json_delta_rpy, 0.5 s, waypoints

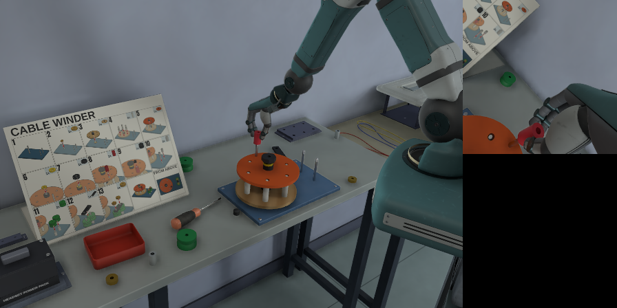R 556 -152 180, 2 -2 -100, 95 -30 3, 13, tips 15 31 124, 24 61 125, 6 59 125. Base. Camera 41 937 787, 42 -76 -49, -86 -50 3

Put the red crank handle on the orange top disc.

{"arm": {"position": {"x": 0.8, "y": 0.8, "z": -45.0}, "rotation": {"roll": -0.6, "pitch": 0.1, "yaw": 1.1}, "grip": 0.00, "thumb": {"thumb_x": 1.0, "thumb_y": 17.0, "thumb_z": -5.0}, "index": {"index_x": -1.7, "index_y": -8.3, "index_z": -2.6}, "middle": {"middle_x": -0.2, "middle_y": -9.5, "middle_z": -4.5}}}
